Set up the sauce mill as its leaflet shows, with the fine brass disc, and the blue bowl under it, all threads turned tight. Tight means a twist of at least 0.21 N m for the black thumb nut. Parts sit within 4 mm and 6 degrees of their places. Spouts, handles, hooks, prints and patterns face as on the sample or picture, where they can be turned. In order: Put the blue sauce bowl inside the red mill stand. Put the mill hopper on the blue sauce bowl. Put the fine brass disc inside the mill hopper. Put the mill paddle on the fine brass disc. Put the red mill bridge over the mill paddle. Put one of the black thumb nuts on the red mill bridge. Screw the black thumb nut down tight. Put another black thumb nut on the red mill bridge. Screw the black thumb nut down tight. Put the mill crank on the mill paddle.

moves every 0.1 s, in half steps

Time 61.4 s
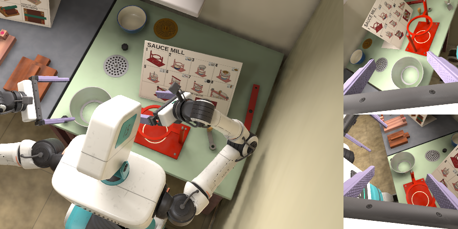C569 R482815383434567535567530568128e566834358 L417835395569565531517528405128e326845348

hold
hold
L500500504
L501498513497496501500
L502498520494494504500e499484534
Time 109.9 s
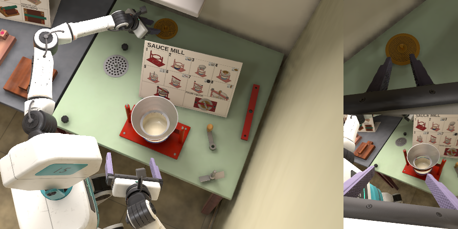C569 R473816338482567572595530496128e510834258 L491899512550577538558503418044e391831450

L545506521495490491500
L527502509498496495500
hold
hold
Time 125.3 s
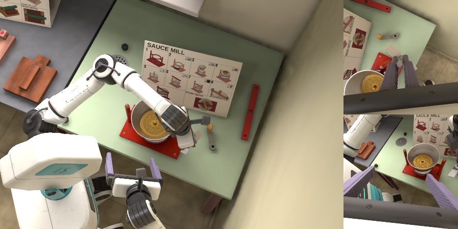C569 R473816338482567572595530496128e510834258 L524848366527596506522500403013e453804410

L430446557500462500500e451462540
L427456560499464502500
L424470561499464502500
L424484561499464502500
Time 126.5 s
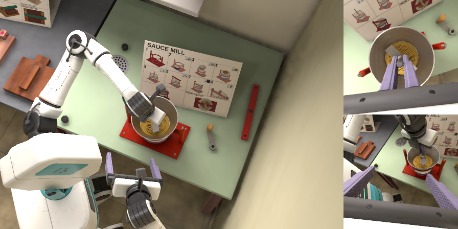C569 R473816338482567572595530496128e510834258 L491865392516596523583500445013e430804433

L500518500500494500500
L500504500
hold
hold
L500508500
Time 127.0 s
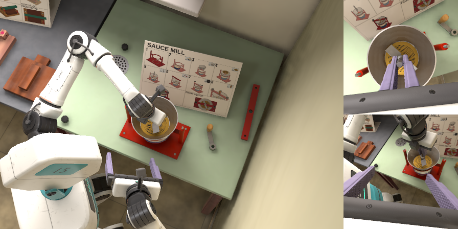C569 R473815338482567572595530496128e510834258 L491867392515596523584500446013e431805433

L498518499502500501500
L497520501
L500514500
L500508500
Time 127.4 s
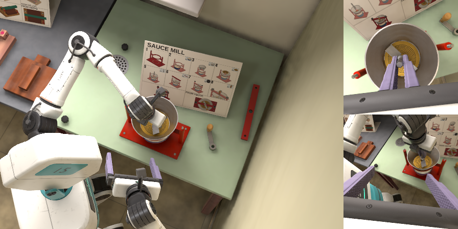C569 R473815338482567572595530496128e510834258 L491871392515596524584500446013e431806433

hold
hold
hold
L500506500
L500514500
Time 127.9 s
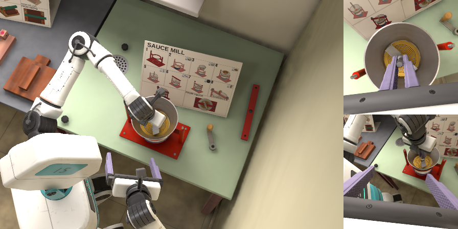C569 R473816338482567572595530496128e510834258 L491872392515596524584500446013e431806433

L500518500
L500514500
L500508500
hold
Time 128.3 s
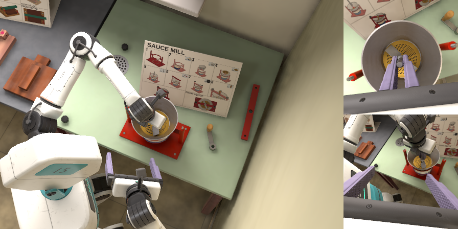C569 R473815338482567572595530496128e510834258 L491874392515596524584500446013e432808433

hold
L500502500499502502531
hold
hold
hold
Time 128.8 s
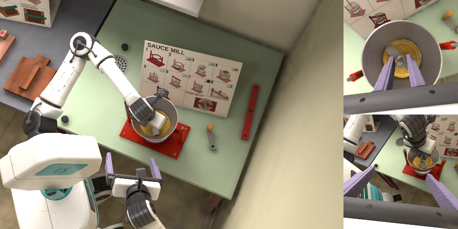C569 R473816338482567572595530496128e510834258 L491875392514596523584501445039e432808433

hold
hold
hold
hold
L496480494
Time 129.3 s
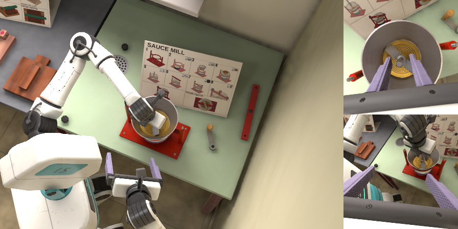C569 R473816338482567572595530496128e510834258 L491874392514596523584501445044e432808433

L494458489
L491440485e494468489
L491434485e493464486
L494438489
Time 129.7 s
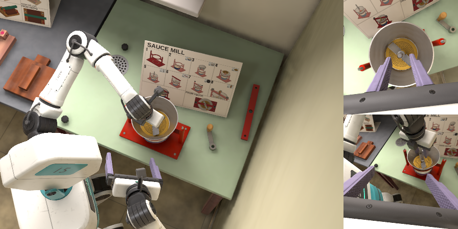C569 R473815338482567572595530496128e510834258 L489861389515596524584501445044e431802431

L496444494
L498448499
L500456500
L500474500
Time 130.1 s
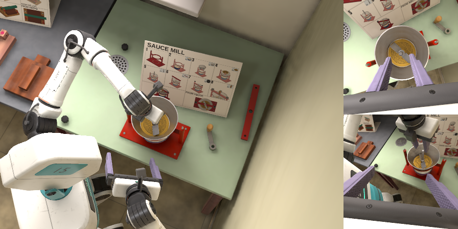C569 R473816338482567572595530496128e510834258 L489851389515596523584501445044e430798429

hold
hold
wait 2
L500500500 B500500499
B500500489
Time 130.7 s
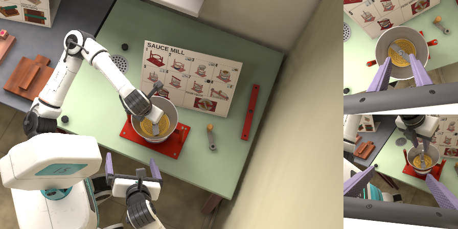C569 R473816338482567572595530496128e510834258 L489851389515596523583501445044e430797429

B500500473
L502500496 B500500460
B500500460
R501500498 B500500472
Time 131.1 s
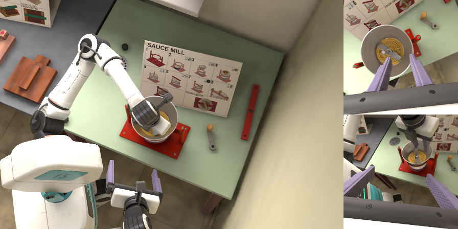C569 R476815329490567574594530486128e504834247 L497851378517596522577501436044e442797425

B501500486
R498500504 L500500504 B506500484
R499500502 L501500503 B513500469
B520499452
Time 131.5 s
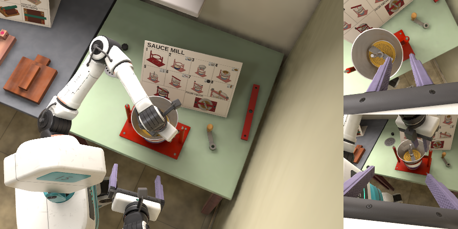C569 R480815325495567574593530479128e502834241 L505851372519596520572501431044e452797423

L504502495500500500500 B524498442
L502500496 B524498441
R501500498 B520499449
B514500464
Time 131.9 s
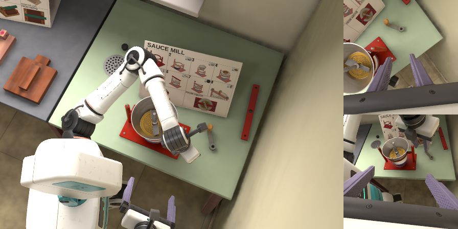C569 R491816312507567574588530464128e499834226 L523851355522596517560501420044e480797414

B507500483
R497500503 L498500504
hold
R499500502
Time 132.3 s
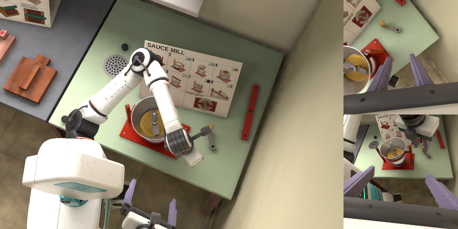C569 R492816311509567574588530463128e498834223 L525851354522596517559501419044e484797412

L500500500
hold
hold
L514512508501500498511
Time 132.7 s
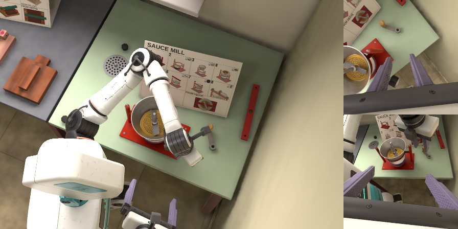C569 R492816311509567574588530463128e498834224 L525851354522596517559500419044e484797412

L530526517502500496500
L548542529503500497500
L561552536504500495500
L567558541505500493500
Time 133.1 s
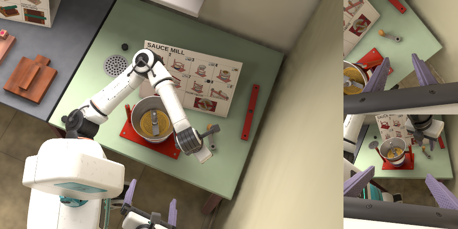C569 R492816311509567574588530462128e498834223 L536861360525595519559501419055e486802414

L571558543506500492500
L572558541504500491500
L572558541504500491500
L571558543506500492500
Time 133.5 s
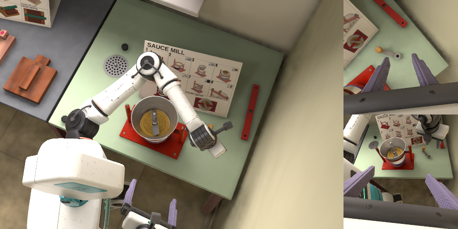C569 R492816311509567574588530462128e498834223 L552873370530593523559501419055e488810416

L569560542506500492500e512526498
L570560540504500491500e512526497
L572558541504500491500
L572558541505502493500
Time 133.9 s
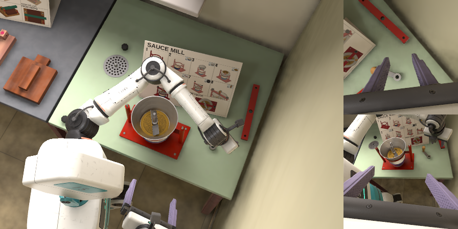C569 R492816311509567574588530462128e498834223 L567886379535590526559501419055e491816415

L572558541505502493500
L571556539504500491500
L565554536504500491500
L551542528503500493500
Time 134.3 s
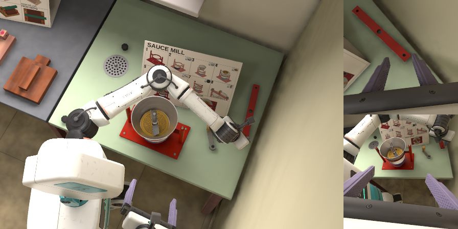C569 R492816311509567574588530462128e498834223 L581899387539588529559501419055e495824412

L535526519502500494500
L518510508
hold
L501500498
hold
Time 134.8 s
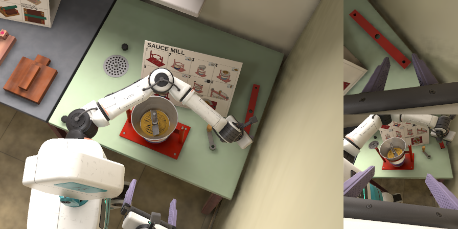C569 R492816311509567574588530462128e498834223 L585901389540587529559500419055e497827410

L502502501
L506516507
L511530511
L512536512
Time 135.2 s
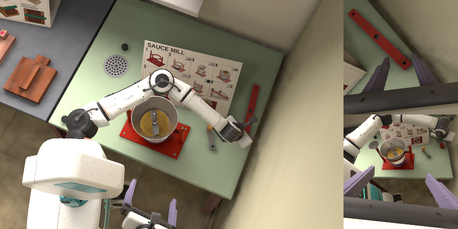C569 R492816311509567574588530462128e498834223 L586904390540587529559500419055e497829410

L513534510
L509526508
L508520508
hold
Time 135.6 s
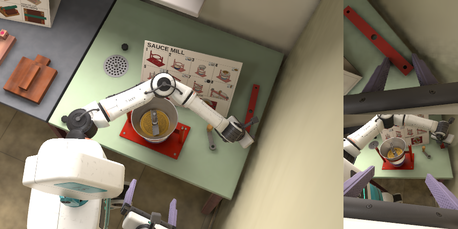C569 R492816311509567574588530462128e498834223 L588910392540587529559500419055e498832408

hold
L500504500
hold
L497504501500500500491
L487504505500496500500
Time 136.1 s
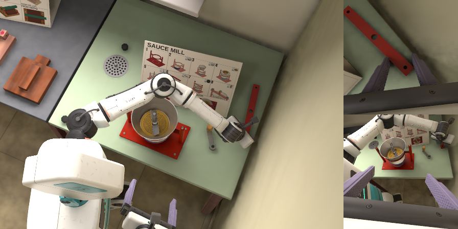C569 R492816311509567574588530462128e498834223 L588910392540586530559500419055e498832408

L475504509498492499500
L464500513500490500500e486488522
L455502518499486502500e486488522
L455502520499484502500e483492525
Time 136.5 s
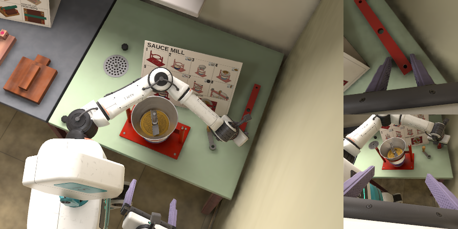C569 R492816311509567574588530462128e498834223 L580910395538586532566499425047e495830413

L455504524501484503500e484494523
L463502521502486501500e489494517
L471502516502490501500e490494513
L485502509499494502500
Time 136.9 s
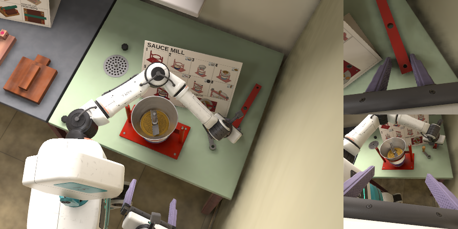C569 R492816311509567574588530463128e498834223 L573910399535586536572499431046e493829417

L494502504
hold
hold
hold
L494480493502500501497
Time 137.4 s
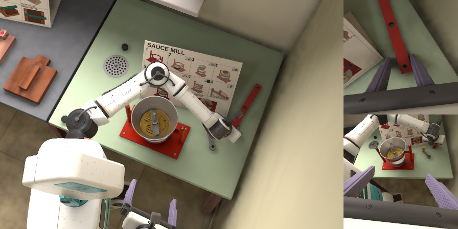C569 R492816311509567574588530462128e498834223 L573910399534587536573500432046e492829417

L488462486
L493452491
L503450503
L517436520498498499500
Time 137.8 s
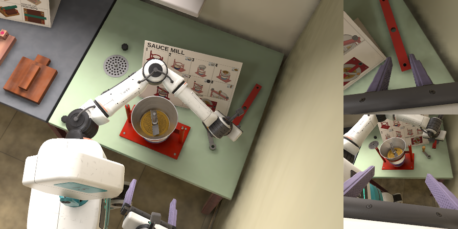C569 R492816311509567574588530463128e498834223 L572900398534587537573500432043e491825418

L528422536497496501500
L536418548497492501500
L541430552497488501500
L540464549498488504500
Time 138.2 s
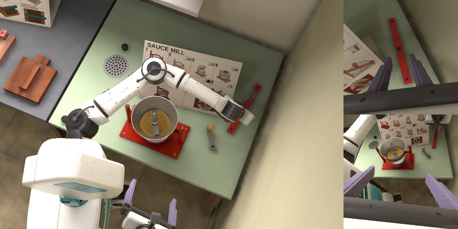C569 R492816311509567574588530462128e498834223 L580884409531588537578499437043e491820417

L535502545499488502500
L525546534499488502500
L515576521497488501500
L507572509498490499500
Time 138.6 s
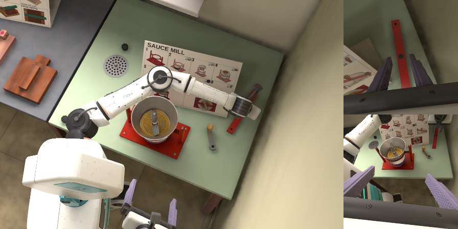C569 R492816311509567574588530462128e498834223 L585895415525589538583500444043e496825411

L503550503500494500500
L500524500500498500500
L500508500
hold
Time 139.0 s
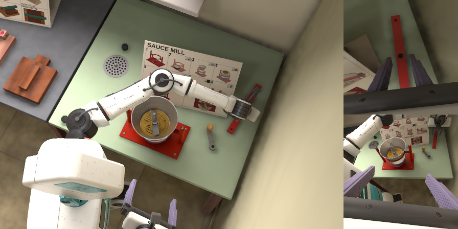C569 R492816311509567574588530462128e498834223 L585899415525589538584500446043e497829410

L500500500
L502502501
L504516506
L507534514
L510540517
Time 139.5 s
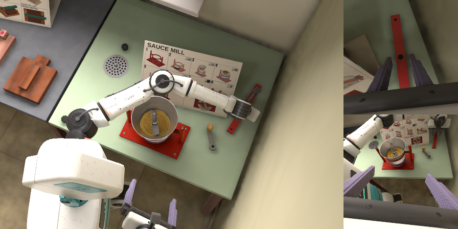C569 R492816311509567574588530462128e498834223 L586903417525589538584500446043e497831410

L510540517
L509532515
L506524511
L504512506
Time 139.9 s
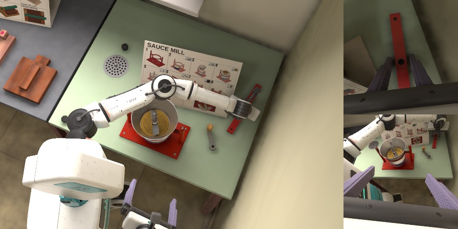C569 R492816311509567574588530462128e498834223 L588910420525589538584500446043e499835408

L502504501
hold
hold
L499500502500500500460
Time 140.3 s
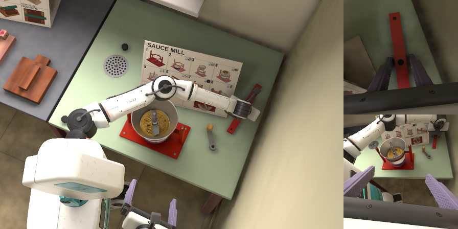C569 R492816311509567574588530462128e498834223 L588911420525589538584500445043e499836407

L499500502500500500460
L500500500500500500460
L500500500500500500472
hold
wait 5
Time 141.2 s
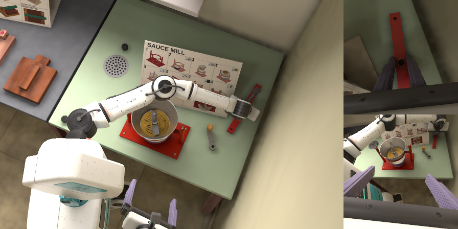C569 R492816311509567574588530462128e498834223 L588911420525589538584500445028e499836408

L501480498
L500460496
L495444485500502500500
L490444472500506500500e491458511
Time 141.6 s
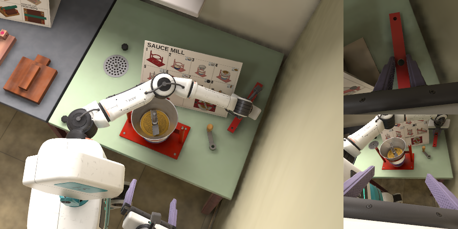C569 R492816312509567574588530463128e498834223 L587904419525589538583500445028e498832409

L488444462500514500500e489458517
L486450461500518500500
L489452469500516500500
L489450480500512500500
